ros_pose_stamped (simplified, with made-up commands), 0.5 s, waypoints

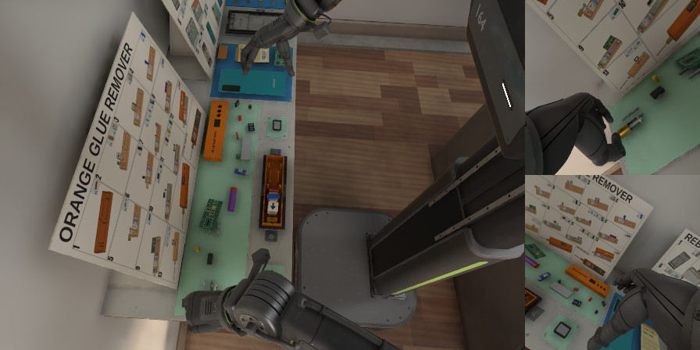R 376 -227 144, 0 21 -98, 100 0 0, 81, tips 13 -10 103, 18 89 104, 3 90 105, -11 90 102, -24 88 86. L 453 242 25, 0 0 -100, -100 -5 0, 10, tips 14 -24 91, 15 -56 92, 5 -37 62, -8 -34 56, -18 -32 50. Base. Camera 369 298 687, 1 -45 -89, -100 -6 2
right_pose: {position: {x: 0.3763, y: -0.2266, z: 0.1439}, orientation: {x: -0.705, y: -0.702, z: -0.074, w: 0.074}}
right_gripper: {position: 0.0806}
right_thumb: {thumb_x: 0.0126, thumb_y: -0.0105, thumb_z: 0.1033}
right_index: {index_x: 0.0177, index_y: 0.0891, index_z: 0.1042}
right_middle: {middle_x: 0.0033, middle_y: 0.0897, middle_z: 0.1052}
right_ring: {ring_x: -0.0105, ring_y: 0.0900, ring_z: 0.1021}
right_little: {little_x: -0.0237, little_y: 0.0879, little_z: 0.0857}
left_pose: {position: {x: 0.4529, y: 0.2424, z: 0.0251}, orientation: {x: -0.724, y: 0.690, z: 0.001, w: 0.001}}
left_gripper: {position: 0.0099}
left_thumb: {thumb_x: 0.0142, thumb_y: -0.0236, thumb_z: 0.0907}
left_index: {index_x: 0.0147, index_y: -0.0555, index_z: 0.0916}
left_middle: {middle_x: 0.0046, middle_y: -0.0367, middle_z: 0.0625}
left_ring: {ring_x: -0.0083, ring_y: -0.0339, ring_z: 0.0556}
left_little: {little_x: -0.0181, little_y: -0.0323, little_z: 0.0501}
base: {forward: 0.0000, left: 0.0000, turn_left: 0.000}

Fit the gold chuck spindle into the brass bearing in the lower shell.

right_pose: {position: {x: 0.3755, y: -0.2274, z: 0.1441}, orientation: {x: -0.705, y: -0.702, z: -0.074, w: 0.074}}
right_thumb: {thumb_x: 0.0125, thumb_y: -0.0103, thumb_z: 0.1033}
right_index: {index_x: 0.0178, index_y: 0.0890, index_z: 0.1043}
right_middle: {middle_x: 0.0033, middle_y: 0.0896, middle_z: 0.1053}
right_ring: {ring_x: -0.0106, ring_y: 0.0899, ring_z: 0.1022}
right_little: {little_x: -0.0237, little_y: 0.0878, little_z: 0.0858}
left_pose: {position: {x: 0.4538, y: 0.2336, z: 0.0147}, orientation: {x: -0.721, y: 0.693, z: 0.001, w: 0.001}}
left_gripper: {position: 0.0106}
left_thumb: {thumb_x: 0.0142, thumb_y: -0.0238, thumb_z: 0.0908}
left_index: {index_x: 0.0147, index_y: -0.0549, index_z: 0.0920}
left_middle: {middle_x: 0.0056, middle_y: -0.0368, middle_z: 0.0629}
left_ring: {ring_x: -0.0081, ring_y: -0.0340, ring_z: 0.0560}
left_little: {little_x: -0.0175, little_y: -0.0324, little_z: 0.0504}
base: {forward: -0.0002, left: -0.0003, turn_left: 0.000}
